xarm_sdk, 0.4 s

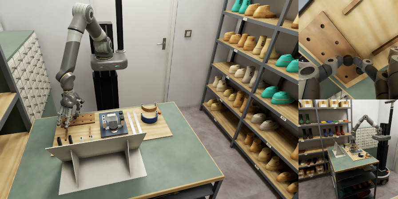R 533 -245 77, 1 0 -100, 75 -66 1, 19, tips 0 -23 176, 30 99 176, 0 20 178, -30 99 175. Base. Camera 1594 -71 858, -80 25 -55, 27 96 4
arm.set_servo_cartesian([532.7, -245.4, 76.8, 179.7, -0.4, 48.3])
arm.set_gripper_position(106)
arm.move_thumb(0.0, -22.8, 175.6)
arm.move_index(30.3, 98.9, 175.8)
arm.move_middle(0.0, 19.6, 178.0)
arm.move_ring(-30.3, 99.1, 174.9)
base.move(0.0, 0.0, 0.0)

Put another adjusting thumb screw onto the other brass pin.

arm.set_servo_cartesian([563.1, -174.6, 120.5, 180.0, 0.0, 81.2])
arm.set_gripper_position(23)
arm.move_thumb(0.0, -15.2, 172.9)
arm.move_index(30.3, 107.7, 170.2)
arm.move_middle(0.0, 7.5, 173.3)
arm.move_ring(-30.3, 97.9, 175.0)
base.move(-0.2, 0.0, 0.0)
